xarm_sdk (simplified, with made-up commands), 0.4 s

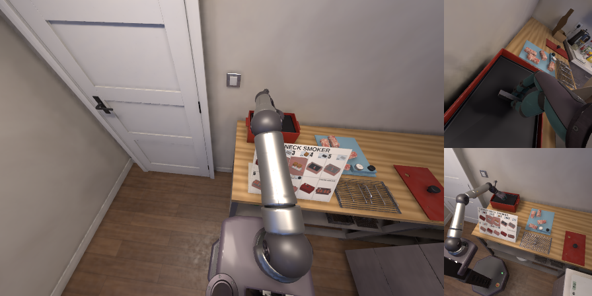R 763 -74 129, 18 -1 -98, 0 -100 1, 5, tips 15 34 124, 24 53 125, 7 54 125, -10 43 56, -22 42 50. Base. Camera 18 164 792, 60 8 -80, 13 -99 0
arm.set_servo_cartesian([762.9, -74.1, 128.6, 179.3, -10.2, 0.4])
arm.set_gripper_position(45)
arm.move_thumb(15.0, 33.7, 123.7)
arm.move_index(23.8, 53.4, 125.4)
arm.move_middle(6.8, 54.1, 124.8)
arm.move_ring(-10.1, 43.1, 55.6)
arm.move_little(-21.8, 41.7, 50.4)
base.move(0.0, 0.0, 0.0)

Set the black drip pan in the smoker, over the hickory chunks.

arm.set_servo_cartesian([761.2, -74.7, 122.4, 180.1, -12.3, -0.3])
arm.set_gripper_position(0)
arm.move_thumb(22.3, 80.9, 94.6)
arm.move_index(17.0, 28.0, 111.2)
arm.move_middle(3.6, 30.5, 108.2)
arm.move_ring(-10.2, 43.4, 55.4)
arm.move_little(-21.4, 41.7, 50.4)
base.move(0.0, -0.2, 0.0)
